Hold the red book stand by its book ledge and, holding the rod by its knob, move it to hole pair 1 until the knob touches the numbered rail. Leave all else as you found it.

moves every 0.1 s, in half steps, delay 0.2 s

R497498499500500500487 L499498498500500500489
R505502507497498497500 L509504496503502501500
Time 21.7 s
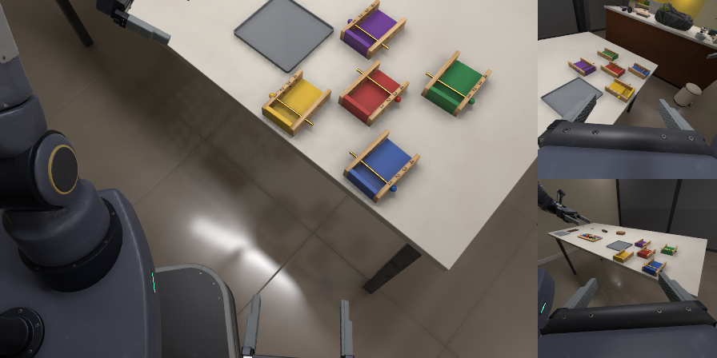C568 R507658269508528596600495493110e475571191 L457653392586545474477488403110e409567358

R515508520493498494474 L529512492504506505477
R527516537489496489500 L553522486506510508500
R538520553485492485484 L575532483509514511485
R546524563481492482500 L587540480513516514500
R549526568479492481487 L592540480513518514489
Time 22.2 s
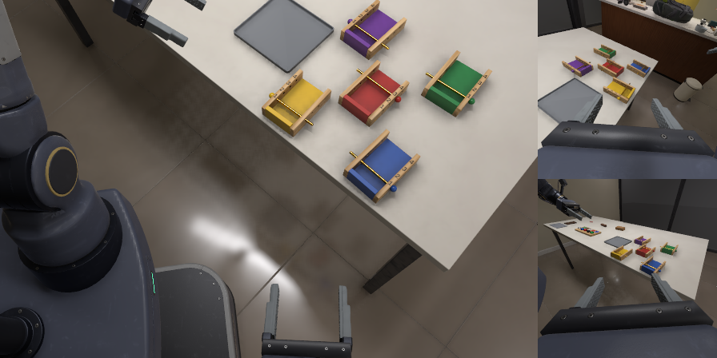C568 R512660275508534594599489496077e477572194 L465657391582549471472491405081e410568358

R551528569479492481500 L593540480513518514500
R551528569479492481487 L593540480513518514489
R551526568479492481500 L592540480513518514500
R551526569478492479487 L592540480514518513489
R553526569478492479500 L592540480514516513500
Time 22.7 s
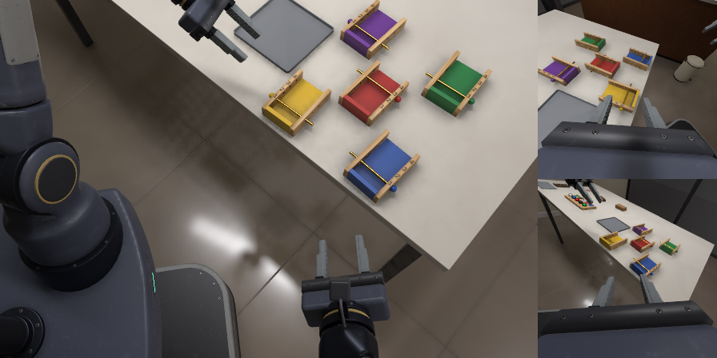C568 R525668294507550586596473508045e485576209 L491669386569563464457496410053e419572364

R553526569478492479494 L593540480513516514494
R554526566478492479500 L593540480513518514500
R552526567479492481500 L590540481513518514500
R553526569479492481500 L593540480514518513500
R552526565479492481500 L592538480514516513500
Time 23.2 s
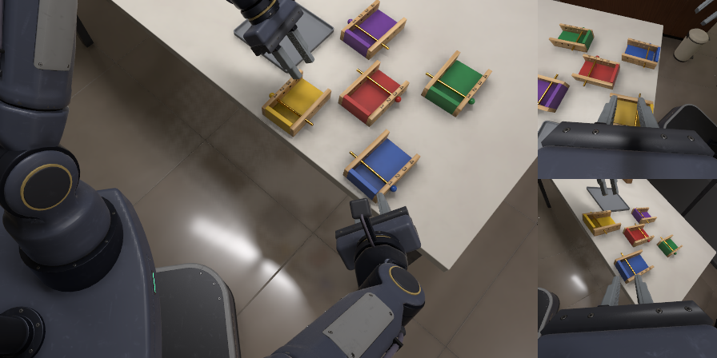C568 R540675313511565575588458523026e488583230 L516680381554575462442499418036e437581368

R545522555481492482500 L584534482513516514500
R533516542487494486500 L568528486509512511500
R523510529492496491500 L547520488508508508500
R513504514495498493500 L525510493506506504500
R504500505 L509502496
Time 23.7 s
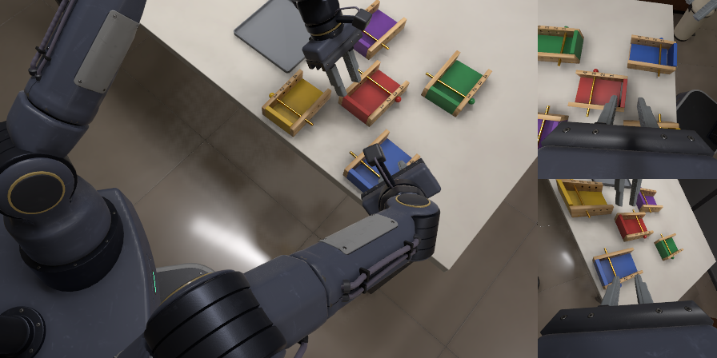C568 R552682328516574565579451537026e487595252 L538690377539585463432500427036e460594365

hold
L499498498
hold
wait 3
R497496497 L497494497
hold
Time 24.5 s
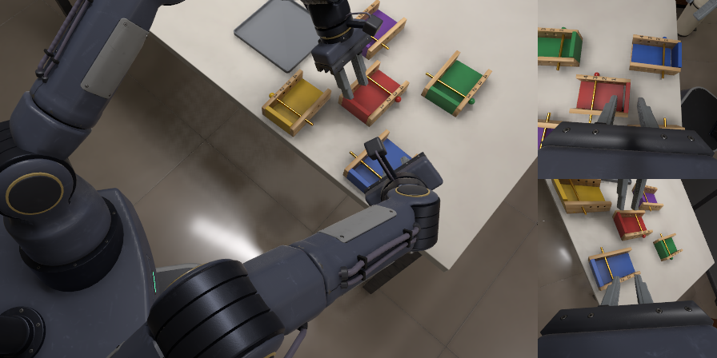C568 R553682330517575564578450538026e486598255 L540691377537586464430500428036e463597363

hold
R498498496
hold
L498502496
L498520496
L498538496
L498552496
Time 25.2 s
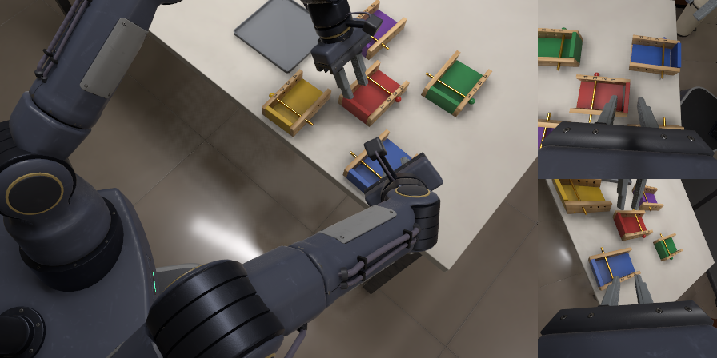C568 R553682329517575564578450538026e486597255 L540691377537586464430500428036e463596363

L497556497
L497546497
L499528498
L498512496
hold
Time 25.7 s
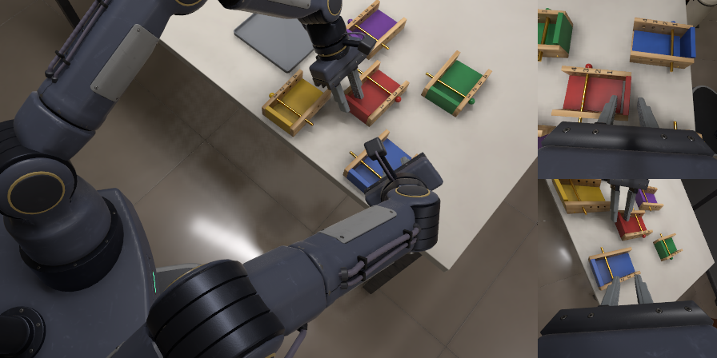C568 R553682329517575564578450538026e486597255 L540704377537586464430500428036e466604366

hold
L497498499500500500464
hold
hold
hold
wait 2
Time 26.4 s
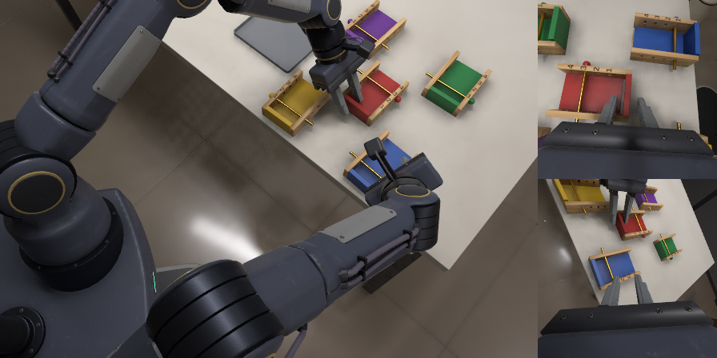C568 R553682329517575564578450538026e486597255 L540705376537586464430500428035e466605366

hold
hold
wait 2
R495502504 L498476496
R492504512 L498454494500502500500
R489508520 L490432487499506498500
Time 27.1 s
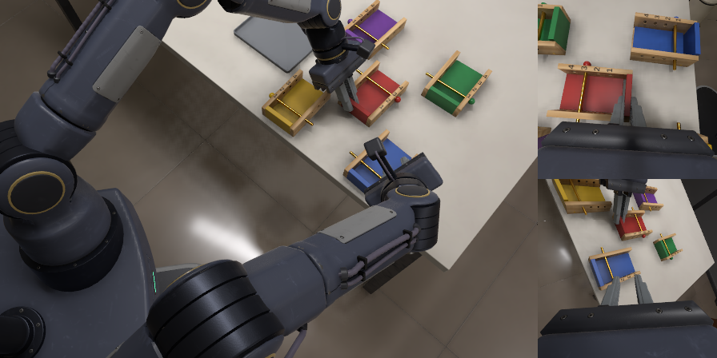C568 R553682329517575564578450538026e486597255 L540705376537586464430500428010e466605366

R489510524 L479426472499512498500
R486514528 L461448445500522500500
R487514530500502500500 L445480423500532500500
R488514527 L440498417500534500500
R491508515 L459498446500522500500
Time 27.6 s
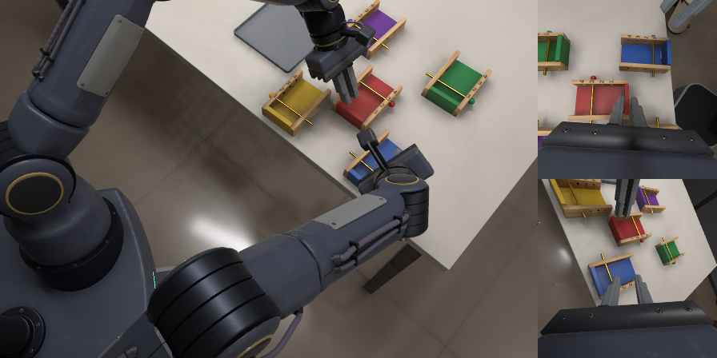C568 R551685335517575564578450538026e485600259 L536691370534586461424500435004e461593363

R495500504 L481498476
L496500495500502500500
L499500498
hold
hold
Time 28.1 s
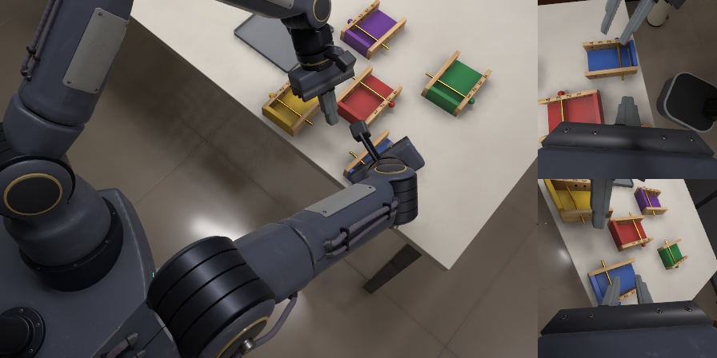C568 R549687339517575564578450537026e484603261 L527691359527586456414500449000e458588361

L507498510500494500536
L517498523500486500500
L525500539500476500500
L531500548500470500500
L530498546502472499500
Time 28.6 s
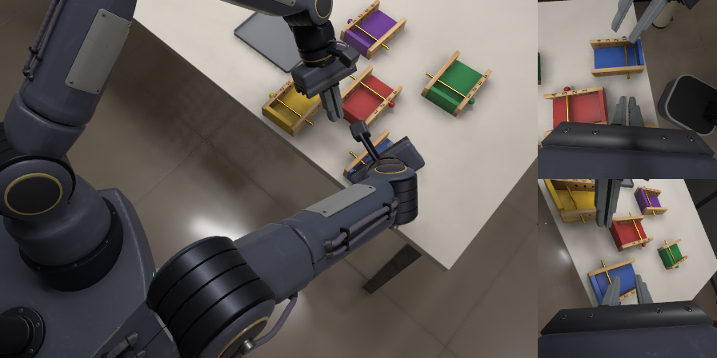C568 R549687339517575564578450537026e484603261 L530692362530586457418500443012e459589361

L525498537502478499500
L517498523500486500500
L507498512500492500500
hold
hold
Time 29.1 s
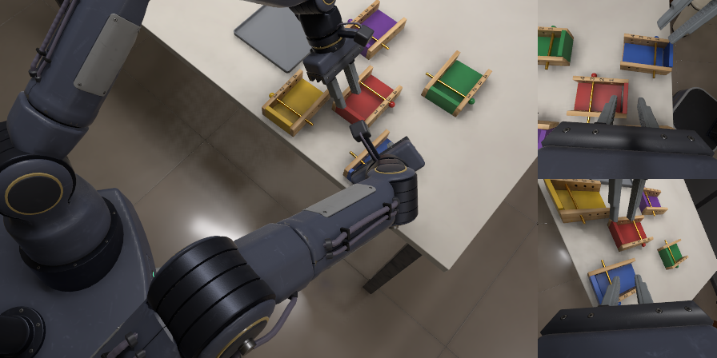C568 R549687339517575564578450537026e484603261 L537692372537586464431500428036e461593362

hold
L499516498500498500497
L500536500500498500497
L500550500
L500550500502498499500
L498542501
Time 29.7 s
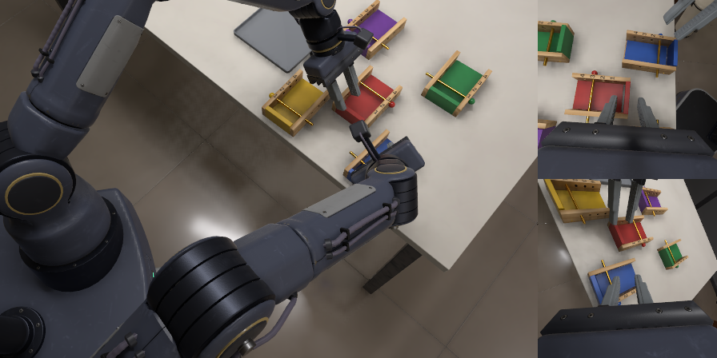C568 R549687339517575564578450537026e484603261 L537696373538586465432500427036e462595363

L497528499
L497512499
hold
hold
L499496498500500500467
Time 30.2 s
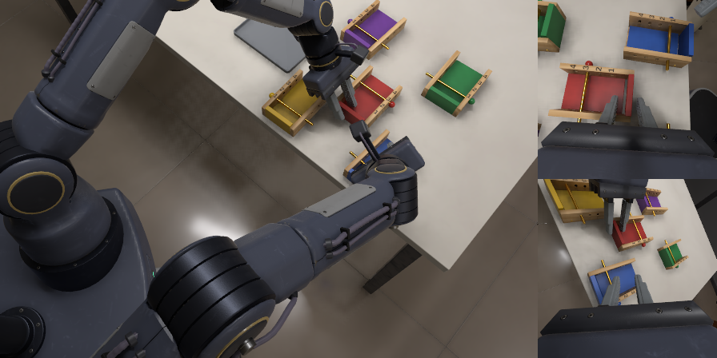C568 R549687339517575564578450537026e484603261 L537706373538586466433500426033e465601365

L499498498
hold
hold
hold
hold
hold
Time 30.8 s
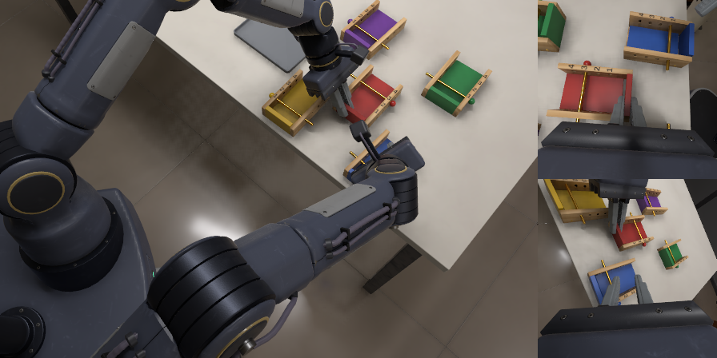C568 R549687339517575564578450537026e484603261 L537706373538586466433500426010e465601365

hold
R497498499 L499474498
R496500502 L497450497
R497500503 L489432485500506500500
R497500503 L478430470500516500500
R496502502 L467450449499526498500
R496502502 L456480434500534500500
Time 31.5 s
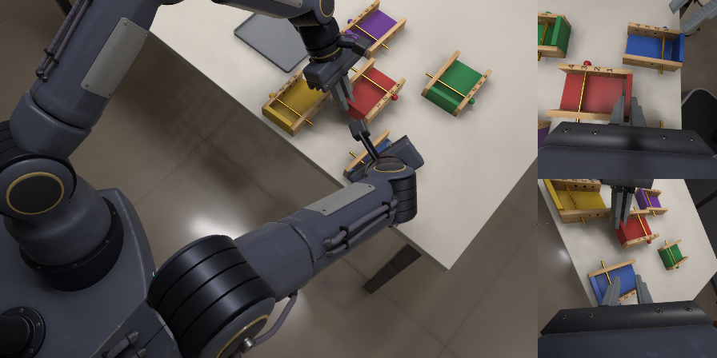C568 R549687340517575564578450537026e484603262 L536697372537586465432500427010e462596363

R497500503 L453498431500536500500
L457498436500534500500
R497498499 L466498451500526500500
R497500499 L477498466500518500500
L487498484
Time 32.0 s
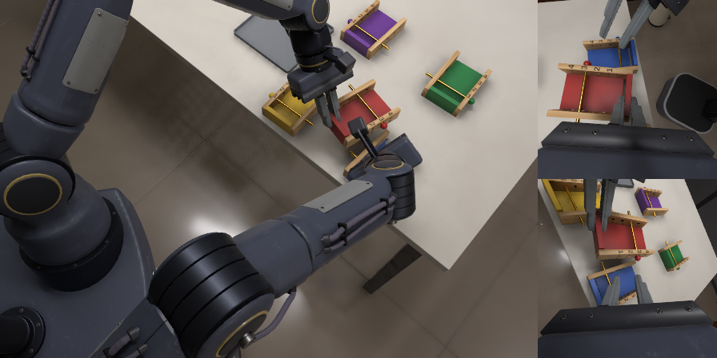C568 R549688341517575564578450537026e484604263 L526692357526586456414500449010e458587360

L495498493
R499496498
L499498498
hold
hold
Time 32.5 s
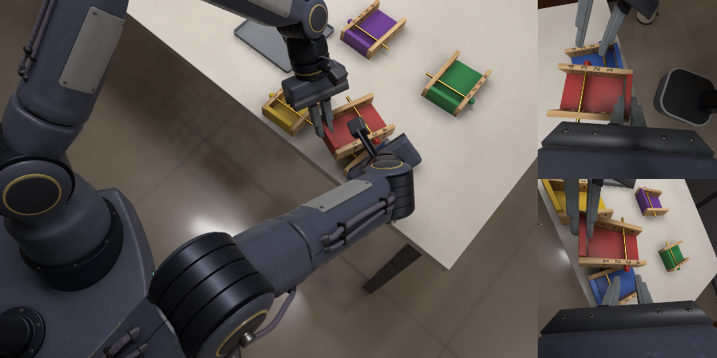C568 R549688341517575564578450537026e484604263 L523692353522586454410500456010e458586360

R497510512
R498522527
R498524527500498500500
R498512516
R499504507
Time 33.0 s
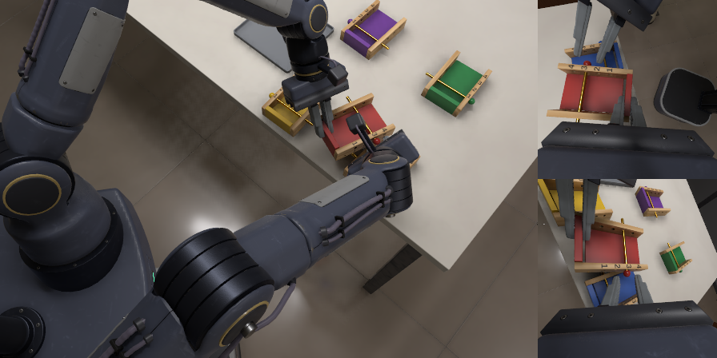C568 R549691345517575564578450538026e484608265 L523692353522586454410500456010e458586360

hold
hold
R498498496500500500474
hold
hold
hold
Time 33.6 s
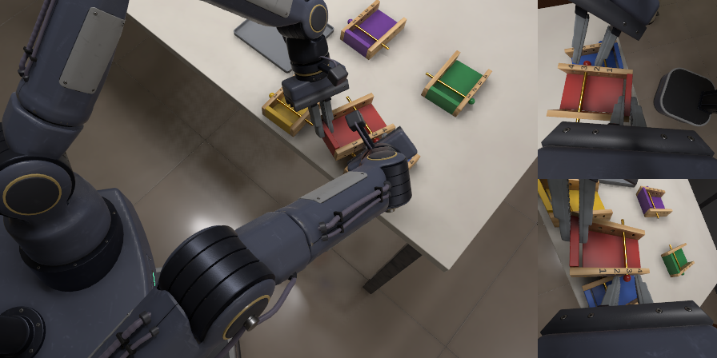C568 R549692347517575564578450538026e484611266 L523692353522586454410500456010e458586360

R497496499
hold
hold
hold
R507498480
R516498461
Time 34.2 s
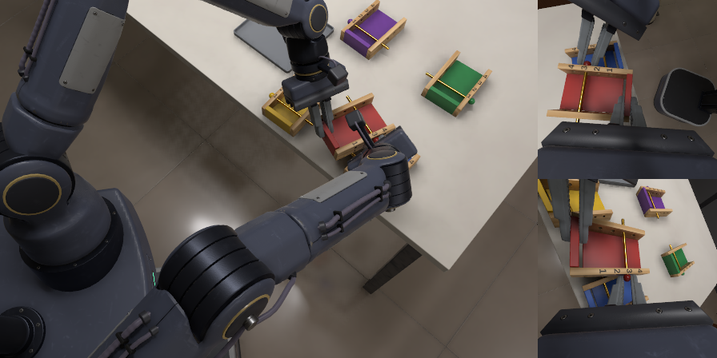C568 R549692347517575564578450538012e484611267 L523692353522586454410500456010e458586360

R524496444
R527498436
R531498430
R529498431
R527498436
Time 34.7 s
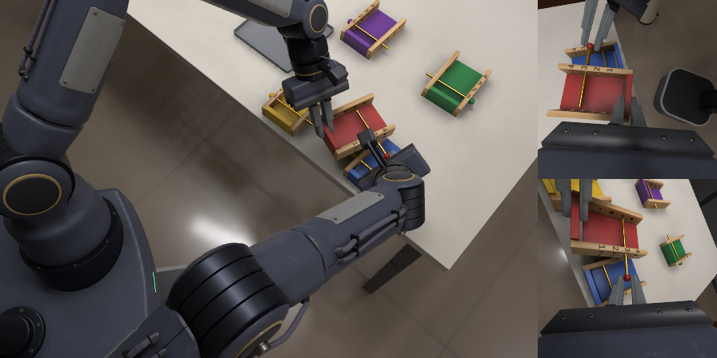C568 R554692337517575564578450538012e488608260 L523692353522586454410500456010e458586360

R521498443
R509498455
R494498466
R474498474
R459498476
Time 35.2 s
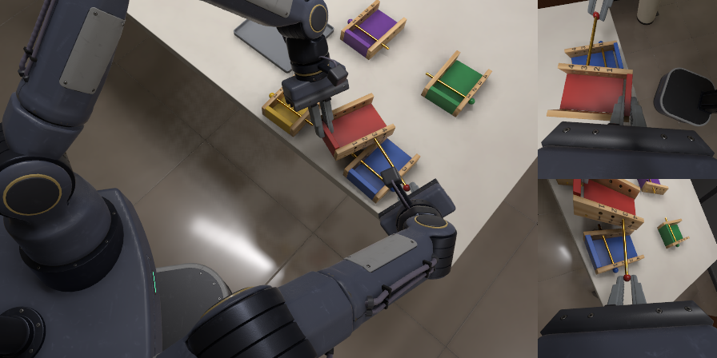C568 R560692322517575564578450538012e494605250 L523692353522586454410500456010e458586360

R459498481e490470487
R467498484e491478493
R480498493
hold
R496498502
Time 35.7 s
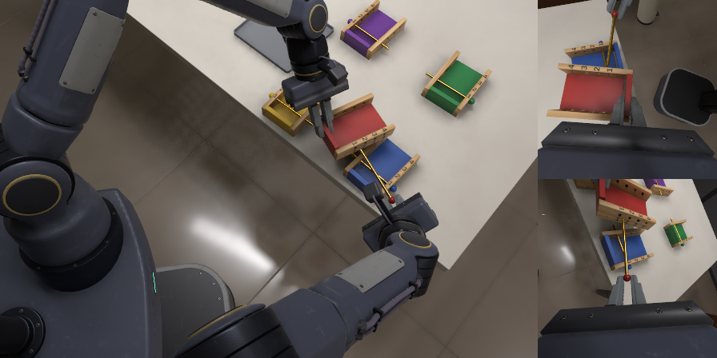C568 R552692316517575564578450538012e492597246 L523692353522586454410500456010e458586360

hold
hold
R497498499
hold
R497498499
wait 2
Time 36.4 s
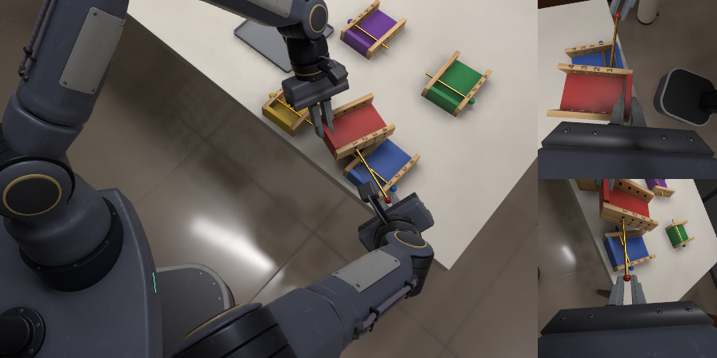C568 R551692317517575564578450538012e491597246 L523692353522586454410500456010e458586360

R497498503
R495498509500498500500
R493498509
R494498507
hold
R497498499
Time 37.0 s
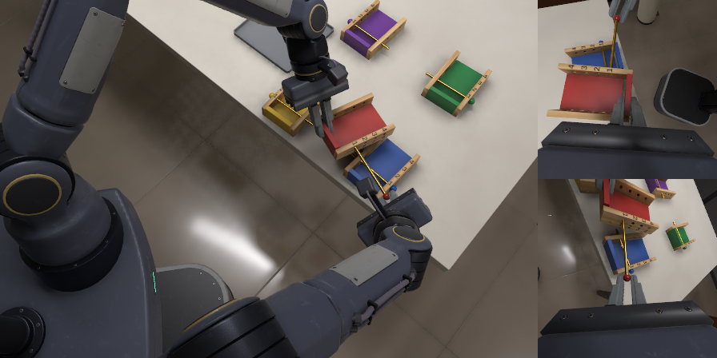C568 R550692319516575564578450539012e491597247 L523692353522586454410500456010e458586360

hold
hold
R489498515
R482498534
R475498548
R473498553
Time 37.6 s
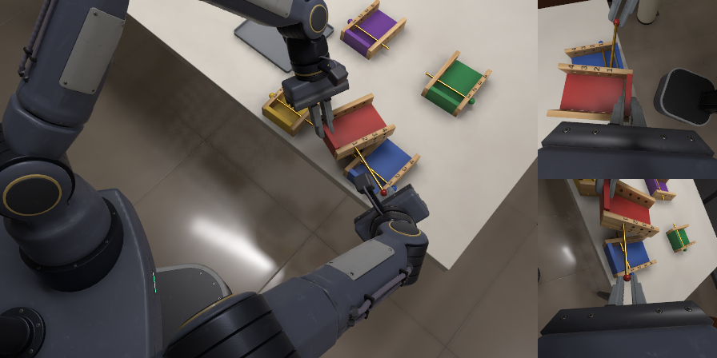C568 R549692321516575564578450539012e490598248 L523692353522586454410500456010e458586360

R473498553
R475498543
R479496533
R486496523
R485498526
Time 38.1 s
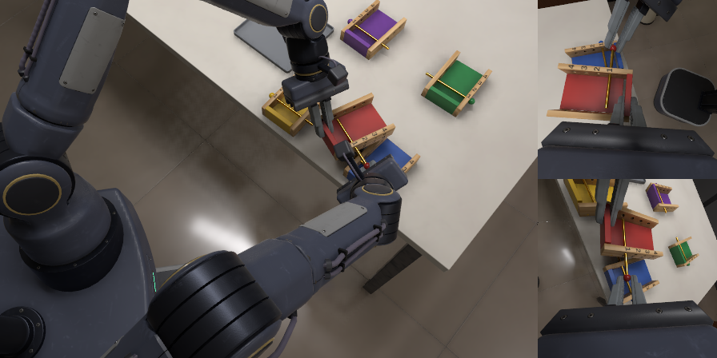C568 R543692335516575564578450539012e486599257 L523692353522586454410500456010e458586360

R483498531
R483498527
R488498518
hold
hold
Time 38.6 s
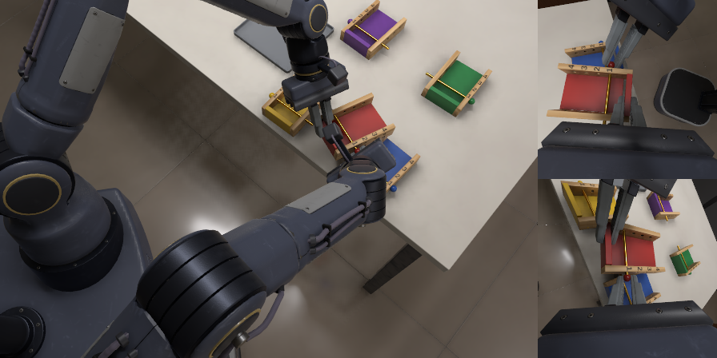C568 R539692342516575564578450539012e482601262 L523692353522586454410500456010e458586360

hold
R497498499502500499514
hold
hold
hold
hold
